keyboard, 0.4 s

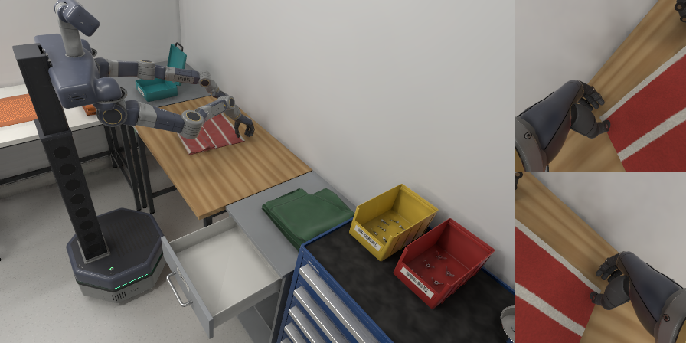R 1 1024 1558, 1 100 -7, 83 3 56, 34, tips 15 22 124, 21 71 125, 4 71 125, -12 72 122, -28 73 109. L -114 1021 1773, -5 100 4, -93 -3 -36, 34, tips 15 -22 124, 21 -71 125, 4 -71 125, -13 -72 122, -28 -74 109. Base. Camera 1857, 5 63 77, 100 -8 0

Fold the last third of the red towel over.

R> a4 f13 s3 x1 L> a4 f15 s3 q1
